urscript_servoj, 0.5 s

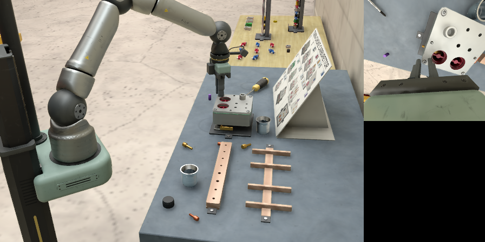R joints -32 38 -45 92 30 63 173, 591 9 100, 0 0 -100, -24 -97 0, 18. Torso joints 477. Base. Camera -150 -1234 746, 37 80 -47, 90 -44 -4
servoj([-0.5570, 0.6690, -0.7919, 1.6004, 0.5224, 1.0958, 3.0140])
rq_move(214)
set_torso([0.477])
set_base([0.000, 0.000, 0.0000])

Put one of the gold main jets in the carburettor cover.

servoj([-0.5977, 0.6388, -0.8689, 1.6209, 0.5556, 1.0975, 2.9434])
set_base([0.000, 0.000, 0.0001])
